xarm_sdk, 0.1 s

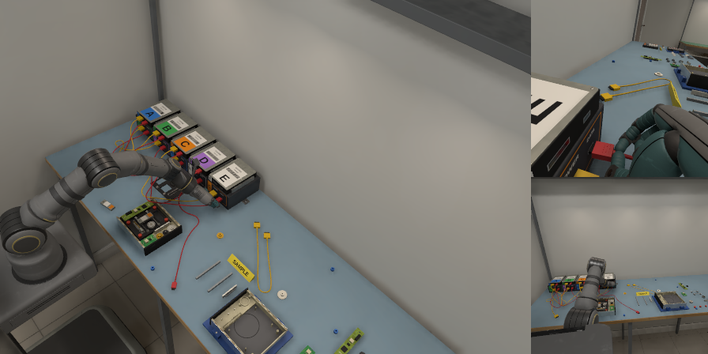R 625 -141 33, 58 -9 -81, -15 -99 0, 0, tips 14 35 89, 16 46 91, 5 38 52. Base. Camera -49 -870 1203, 55 43 -72, 69 -72 10
arm.set_servo_cartesian([625.1, -141.1, 33.1, 179.9, -36.2, -8.8])
arm.set_gripper_position(0)
arm.move_thumb(13.7, 34.8, 88.9)
arm.move_index(15.7, 46.0, 90.7)
arm.move_middle(5.4, 37.8, 52.3)
base.move(0.0, 0.0, 0.0)

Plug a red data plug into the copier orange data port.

arm.set_servo_cartesian([636.9, -137.0, 32.5, 179.9, -36.3, -6.8])
arm.move_thumb(16.1, 45.5, 82.7)
arm.move_index(18.8, 32.5, 83.6)
arm.move_middle(5.4, 37.9, 53.1)
base.move(0.2, 0.2, 0.0)
